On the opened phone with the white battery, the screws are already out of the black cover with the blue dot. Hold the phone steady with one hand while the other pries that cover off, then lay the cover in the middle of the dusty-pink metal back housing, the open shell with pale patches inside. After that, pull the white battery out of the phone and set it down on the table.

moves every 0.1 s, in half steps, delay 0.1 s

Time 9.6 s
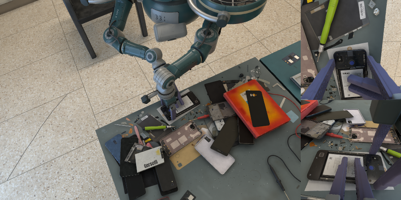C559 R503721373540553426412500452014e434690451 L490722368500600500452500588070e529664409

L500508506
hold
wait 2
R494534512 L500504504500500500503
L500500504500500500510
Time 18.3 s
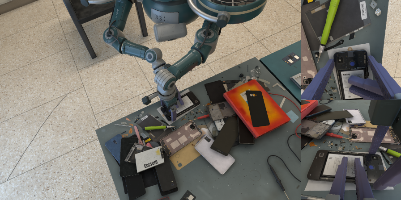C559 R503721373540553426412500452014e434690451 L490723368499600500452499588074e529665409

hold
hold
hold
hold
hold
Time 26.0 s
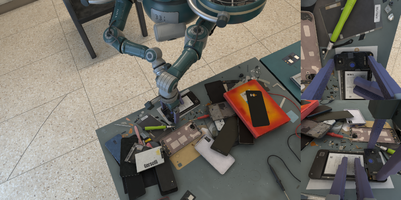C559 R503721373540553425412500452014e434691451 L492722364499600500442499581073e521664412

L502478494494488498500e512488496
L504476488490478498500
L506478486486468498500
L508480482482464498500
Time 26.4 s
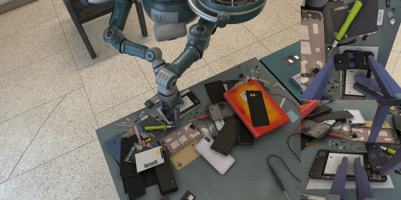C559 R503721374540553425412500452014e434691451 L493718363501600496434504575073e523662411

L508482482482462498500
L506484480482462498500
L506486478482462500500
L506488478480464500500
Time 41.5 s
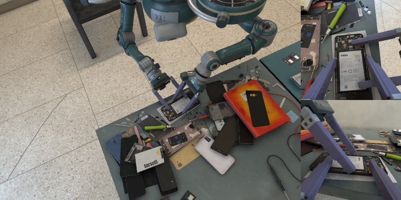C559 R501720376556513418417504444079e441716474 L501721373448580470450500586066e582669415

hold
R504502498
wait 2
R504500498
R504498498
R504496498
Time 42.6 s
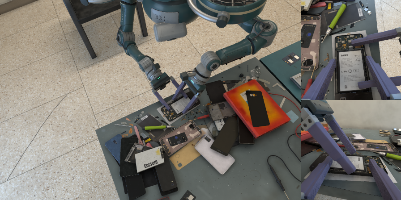C559 R501720376556514418417505444079e441716474 L501721373448580470450500586066e582669415

R506490500
R506490500
hold
R506494500
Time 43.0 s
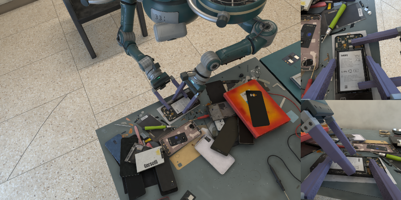C559 R501719376556514418417505445079e441717474 L501721373448580470450500586066e582669415

hold
hold
hold
R502496506
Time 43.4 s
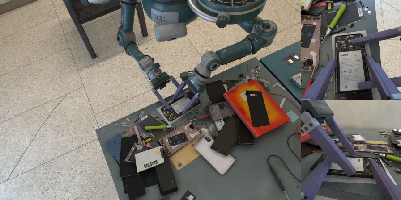C559 R501719376556513418417505444079e441717474 L501721373448580470449500586066e582669415

R496498510
R490502508
R486508502
R496508492
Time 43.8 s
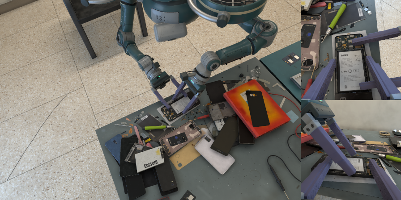C559 R501719376556513418417505444079e440717474 L501721373449580470449500586066e582669415

R506508488
R510506490
R508504496
R506504504
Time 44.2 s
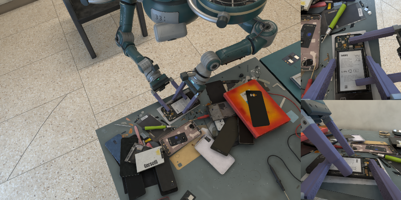C559 R501720374556512418418505444079e440715472 L501721373449580470450500586066e582669415

R506500508
R506500508
R506498508
R506498508
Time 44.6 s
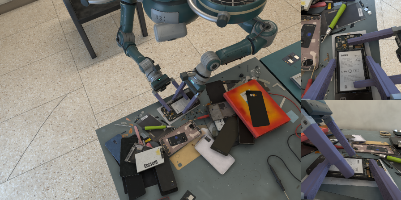C559 R502720374556512418417504444080e441715472 L501721373449580470450500586066e582669415

R506496510
R506496508
R504496508
R500498508
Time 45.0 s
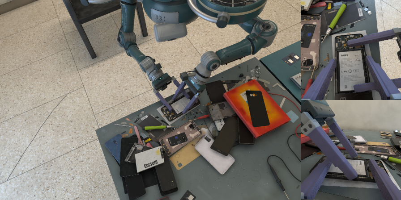C559 R503719374556513418417505444079e442716472 L501721373449580470450500586066e582669415

R494500508
R494502508
R496502506
hold
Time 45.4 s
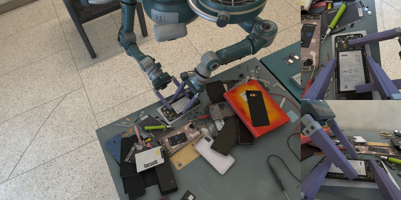C559 R503718375556512418418505444079e442716473 L501721373449580470450500586066e582669415

hold
R490500514 L504530508
R479500528 L504532508
R457498551
R445496559502500500469
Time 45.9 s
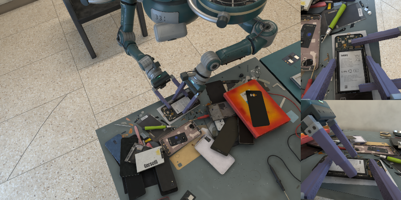C559 R501718377556513418418505444079e440717475 L501721373448580470450500586066e582669415

R447496543510502502500
R460500513520504504460
R472502493526506505460
R476502488526506505460
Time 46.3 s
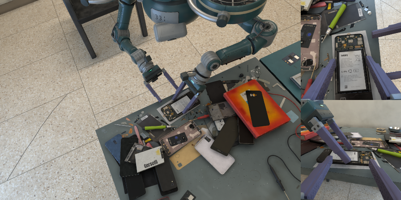C559 R492717384555518419417507445078e433717482 L501721373448580470450500586066e582669416

R480502490520506506460
R486502496512504504460
R492502500506502502462
hold
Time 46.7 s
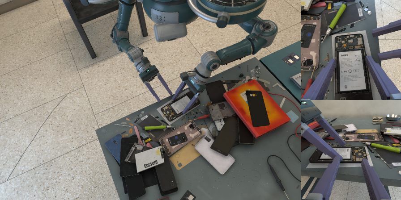C559 R488717382551531420414512449042e433716478 L501721373448580470450500586066e582669415

hold
hold
hold
hold
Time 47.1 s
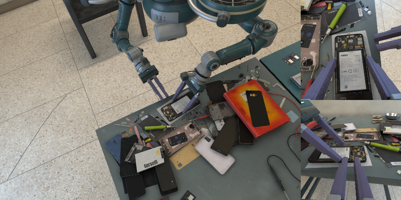C559 R488718381551532420414512450013e433715477 L501721373448580470450500586066e582669415

hold
R504502500506500500500
R508502494510498498500
R512502484520498496500
R516504476528496493500
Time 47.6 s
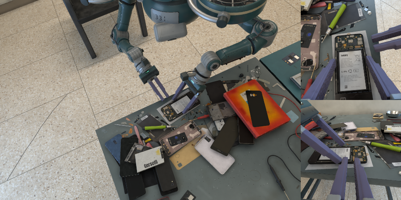C559 R489718380552534422415515450013e434715476 L501721373448580470450500586066e582669415

R519504472534496491500
R523504472534496491500
R522504476522496494500
R518504478510498498500
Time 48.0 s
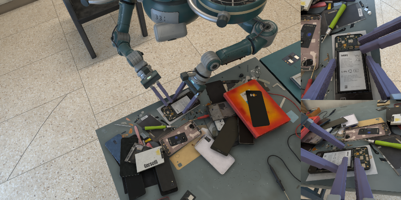C559 R493718374556547432417529452013e436709465 L501721373448580470450500586066e582669415

R514506482
R512504484
R508504490
R506504494500500500494
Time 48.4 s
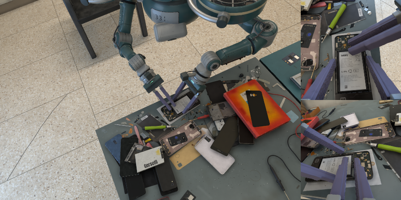C559 R496719370557548433418531452013e440706460 L501721373448580470450500586066e582669415

R500504500
R498506502500500500487
R496506502
hold
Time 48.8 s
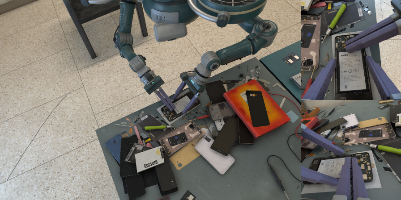C559 R495719368557547433418530452001e441705459 L501721373448580470450500586066e582669415

R502506506
hold
hold
hold
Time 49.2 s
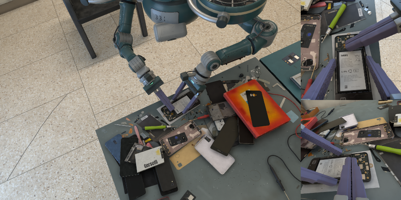C559 R495719368557547432418530452000e441705459 L501721373448580470450500586066e582669416

hold
R502502506
R502500506
R502494506
R502486506
R502480506
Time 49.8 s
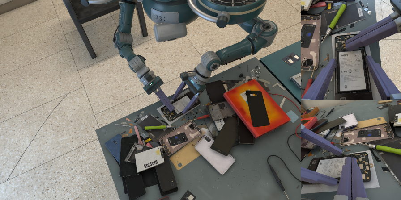C559 R495719368556548433417530452000e441705459 L501721373448580470450500586066e582669415

R500484506
R498490504
R500492504
hold
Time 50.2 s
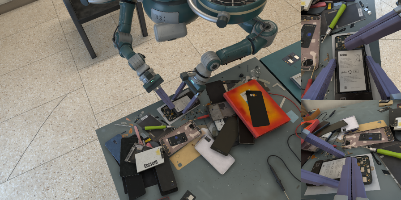C559 R495716368557548433418531452000e440704458 L501721373448580470450500586066e582669415

hold
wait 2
L502514504
L500500500504500496508
L502494500498500504500
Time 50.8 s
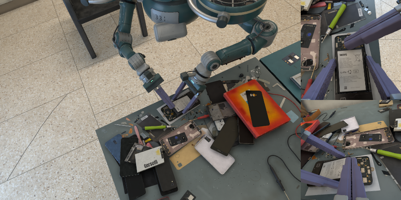C559 R496715368557547433418531452000e440704458 L501721373449580470450500586066e582669415

R500500502 L506492502490500516500
R500500500 L510494504483500528500
L512496506479500534500
L512498508479500534500
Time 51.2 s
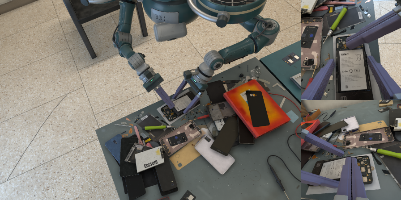C559 R495715369557548433418531452000e440704458 L502720374440572465449500586074e589671421

L510498506483500530500
L506500504486500524500
L504500504490500516500
hold
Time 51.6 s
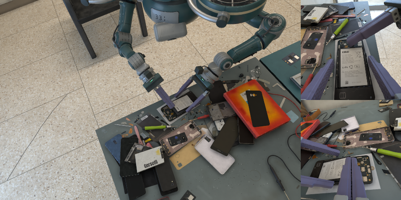C559 R495715369557548433418531452000e440704458 L504719375429556458449500586074e594672426

hold
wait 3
R500500498
R500500496
hold
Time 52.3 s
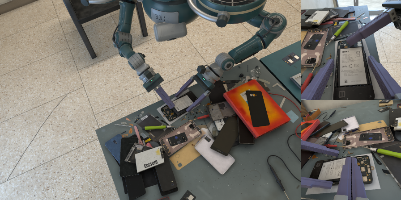C559 R495715369557548433418531452000e440704458 L504719375427553457449500586074e595673427

hold
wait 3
L500502500500500502494
L500504500500500502472
hold
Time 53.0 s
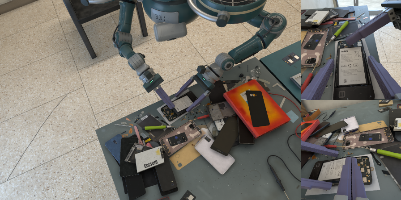C559 R495715369557548433418531452000e440704457 L504720375427553457449500586074e595673427

hold
hold
hold
hold
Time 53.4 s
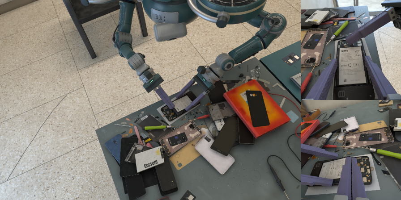C559 R495715369557548433418531452000e440704457 L504720375427553457449500586059e595673427

hold
hold
hold
hold
R500500500500500500514
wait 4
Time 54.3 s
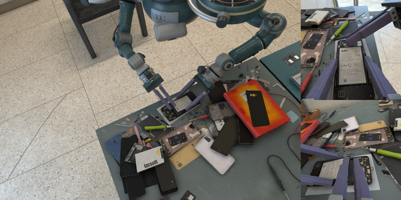C559 R495715369557548433418531452014e440704457 L504720375427553457449500586059e595673427

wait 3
R496496506500500500493
R488490514
R475482529
R465476539502500502510 L500498500
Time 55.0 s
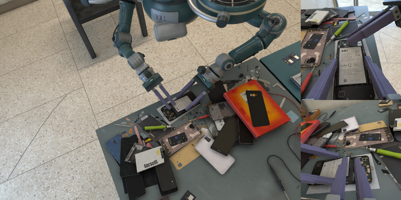C559 R495714370557548433418531452014e439704458 L504720375427553457449500586059e595673427

R461478545510500514511 L500494500502500496500
R457482547519500528527 L500486500504500494500
R455486547523500536500 L500474498506500490500
R455488549523500538525 L502464494508500486500
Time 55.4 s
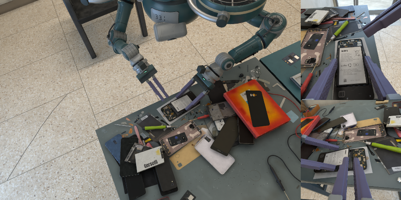C559 R488710378552556435415526454014e433703460 L504719375428555458449500586059e595672427

R453490551523500538500 L514460482512492484500
R453488551523500538525 L529462465514482484500e492474486
R453488549523500536500 L549470445516472486500
R459488547523500534512 L561478431516466488500
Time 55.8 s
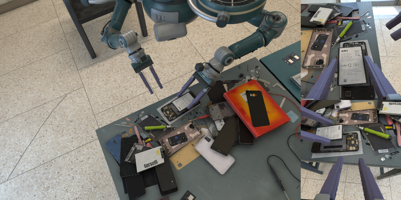C559 R479708387536575445410512457037e428695456 L507712372435564458445499584059e593669425

R467490537519500526500e490458484 L566484423514460490500
R476492524512500518500e490466490 L568488423510458490500
Re492480496 L568490423508456490500
R496500504 L568494423506456492500
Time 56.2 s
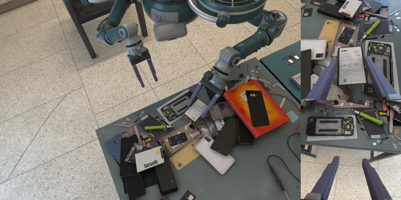C559 R472706395522586454409501458049e426687453 L519708358452573451426496568059e591666422

L568494421504456492500
L570498421502454494500
L568500423500454494500
L568504423498456496500
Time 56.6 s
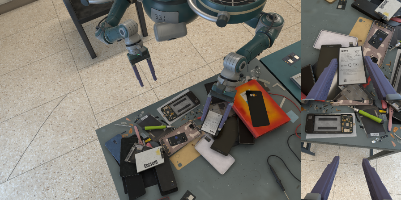C559 R472706395521587454409500458049e425686453 L532708343471577443410498543059e587665418

L568508423494456496500
L570510423492456498500
L568514423490456498500
L568516423488456498500
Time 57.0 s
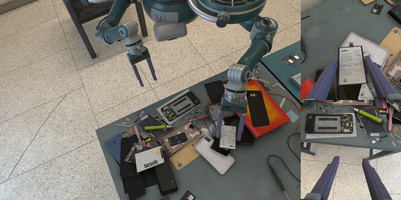C559 R472706395521587455409500458049e425686453 L545709329490576436401500516059e580665414

L567518425486458498500
L561518431484462498500
L547514447486472498500
L531510465490482498500
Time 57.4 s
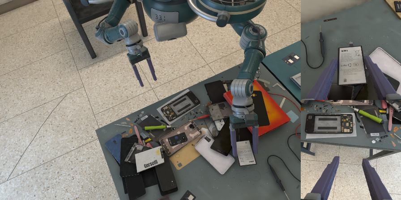C559 R472706395521587455409500458049e425686453 L558712315509571431401501488059e570668409

L516506482
L506502492498496500500
hold
hold
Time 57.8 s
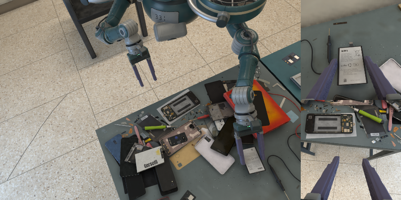C559 R472706395521587455409500458049e425686453 L562714310515568429402500480059e564669407

hold
L500508500
L500516500
L502530500
L502538500
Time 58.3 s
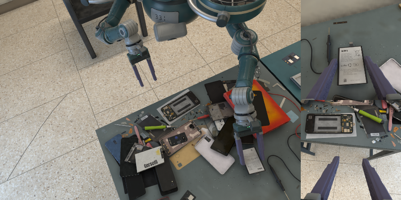C559 R472706395521587455409500458049e425686453 L562715310515568429402500479059e564670407

L502536502
L500524502
L500512500
hold
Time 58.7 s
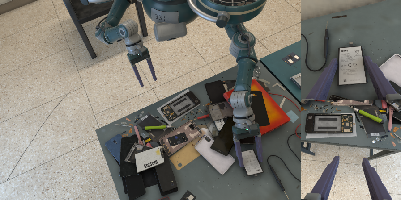C559 R472706395521587455409500458049e425686453 L562721310515568429402500479059e563673407

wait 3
L500500500
L500502500
L500504500
L500506500
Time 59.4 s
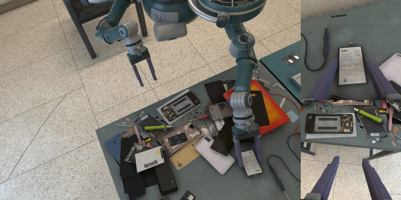C559 R472706395521587455409500458049e425686453 L562722310515568429402500479059e562673407

L500506500
L500506500
L500506500
L500506500
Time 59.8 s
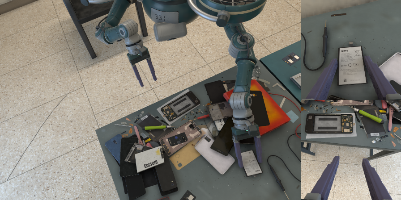C559 R472706395521587455409500458049e425686453 L562723310515568428402500480059e562674407

L500500500
hold
hold
hold
hold
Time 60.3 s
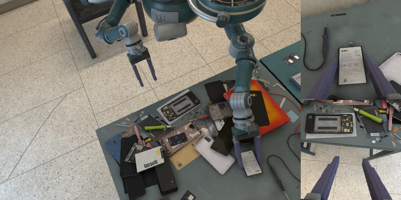C559 R472706395521587455409500458049e425686453 L562723310515568429402500479059e562674407

hold
L500500500500500500511
hold
hold
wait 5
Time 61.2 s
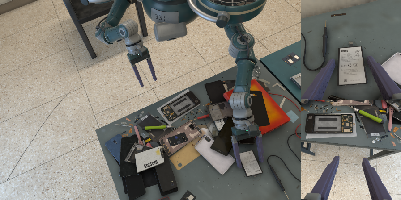C559 R472706395521587455409500458049e425686453 L562723310515568429402500479070e562674407

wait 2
L500492502
L500482506
L498466512
L494456520500500500503
L483446540508504500500
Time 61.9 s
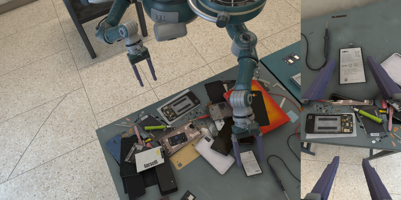C559 R472706395521587455409500458049e425686453 L562720311515568429402500479070e565672408

L475446561518508502505
L466448577524512504500
L462452585528514503500
L460454589530516503500
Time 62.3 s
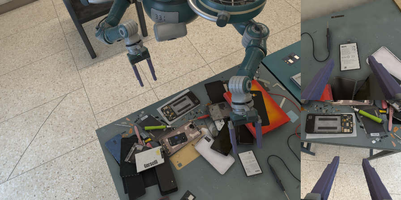C559 R472706395521587455409500458049e425686453 L558709321512574434401501484075e575666411

L462456585530516503500
L475470557520510504500
L487486526e502500502
L496500506504502500504e494512494
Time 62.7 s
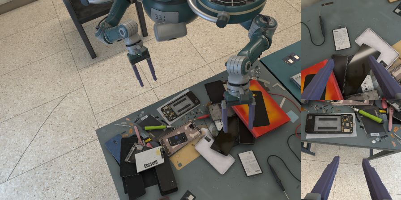C559 R472706395521587455409500458049e425686453 L551701336505584446400501493075e579661413

L490492518508504500500e496508498
L481476544516508502505
L475468557518510502500
L479474546516508502500
